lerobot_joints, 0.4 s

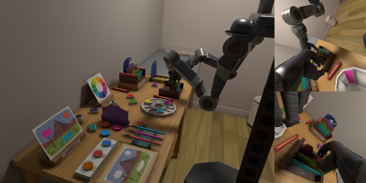R joints 33 28 -78 110 -7 -84 36, 472 -66 118, 17 -13 -98, 97 19 14, 18, tips 15 31 125, 24 63 125, 6 64 125, -10 40 66, -21 39 59. L joints -1 18 7 108 45 -108 -88, 431 101 154, 36 -11 -93, 13 99 -7, 13, tips 15 -33 125, 24 -60 125, 6 -61 126, -10 -40 66, -21 -39 59. Torso joints 620. Base. Camera -83 1232 621, 51 -76 -41, -82 -58 4
{"right_j1.pos": 33.4, "right_j2.pos": 27.7, "right_j3.pos": -77.7, "right_j4.pos": 110.0, "right_j5.pos": -6.8, "right_j6.pos": -83.9, "right_j7.pos": 36.0, "right_grip.pos": 18, "right_thumb_x.pos": 14.6, "right_thumb_y.pos": 30.6, "right_thumb_z.pos": 124.6, "right_index_x.pos": 24.0, "right_index_y.pos": 62.9, "right_index_z.pos": 125.1, "right_middle_x.pos": 6.3, "right_middle_y.pos": 63.7, "right_middle_z.pos": 125.0, "right_ring_x.pos": -9.8, "right_ring_y.pos": 40.3, "right_ring_z.pos": 66.2, "right_little_x.pos": -21.2, "right_little_y.pos": 39.4, "right_little_z.pos": 59.4, "left_j1.pos": -1.3, "left_j2.pos": 18.3, "left_j3.pos": 7.2, "left_j4.pos": 108.3, "left_j5.pos": 45.4, "left_j6.pos": -108.3, "left_j7.pos": -87.5, "left_grip.pos": 14, "left_thumb_x.pos": 15.0, "left_thumb_y.pos": -32.8, "left_thumb_z.pos": 124.6, "left_index_x.pos": 23.5, "left_index_y.pos": -60.4, "left_index_z.pos": 125.4, "left_middle_x.pos": 5.8, "left_middle_y.pos": -61.3, "left_middle_z.pos": 125.8, "left_ring_x.pos": -10.1, "left_ring_y.pos": -39.9, "left_ring_z.pos": 66.0, "left_little_x.pos": -21.1, "left_little_y.pos": -39.4, "left_little_z.pos": 59.3, "t1.pos": 619.9, "forward.pos": 0.0, "left.pos": 0.0, "turn_left.pos": 0.0}

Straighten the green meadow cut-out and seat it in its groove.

{"right_j1.pos": 33.8, "right_j2.pos": 26.6, "right_j3.pos": -80.9, "right_j4.pos": 111.4, "right_j5.pos": -11.8, "right_j6.pos": -85.2, "right_j7.pos": 36.8, "right_grip.pos": 18, "right_thumb_x.pos": 14.7, "right_thumb_y.pos": 30.3, "right_thumb_z.pos": 124.7, "right_index_x.pos": 24.0, "right_index_y.pos": 63.0, "right_index_z.pos": 125.1, "right_middle_x.pos": 6.3, "right_middle_y.pos": 63.7, "right_middle_z.pos": 125.0, "right_ring_x.pos": -9.9, "right_ring_y.pos": 40.2, "right_ring_z.pos": 65.9, "right_little_x.pos": -20.9, "right_little_y.pos": 39.4, "right_little_z.pos": 59.5, "left_j1.pos": -1.3, "left_j2.pos": 18.4, "left_j3.pos": 7.2, "left_j4.pos": 108.4, "left_j5.pos": 45.4, "left_j6.pos": -108.4, "left_j7.pos": -87.4, "left_grip.pos": 14, "left_thumb_x.pos": 15.1, "left_thumb_y.pos": -32.7, "left_thumb_z.pos": 124.6, "left_index_x.pos": 23.5, "left_index_y.pos": -60.4, "left_index_z.pos": 125.3, "left_middle_x.pos": 5.7, "left_middle_y.pos": -61.7, "left_middle_z.pos": 125.8, "left_ring_x.pos": -10.1, "left_ring_y.pos": -39.8, "left_ring_z.pos": 66.1, "left_little_x.pos": -20.8, "left_little_y.pos": -39.5, "left_little_z.pos": 59.4, "t1.pos": 619.0, "forward.pos": 0.1, "left.pos": 0.0, "turn_left.pos": 0.0}
